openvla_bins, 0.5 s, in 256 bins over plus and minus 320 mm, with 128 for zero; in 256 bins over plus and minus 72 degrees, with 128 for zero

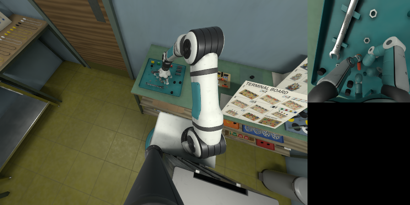R 74 -197 933, -10 46 88, 67 -62 40, 21, tips 0 1 146, 25 -8 108, 16 22 108, -16 22 108, -26 -8 108. Base. Camera 818, 0 -36 -93

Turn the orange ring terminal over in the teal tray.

128 126 126 113 115 133 33 128 128 128 128 128 128 128 128 128 128 128 128 128 128 128 128 128 128
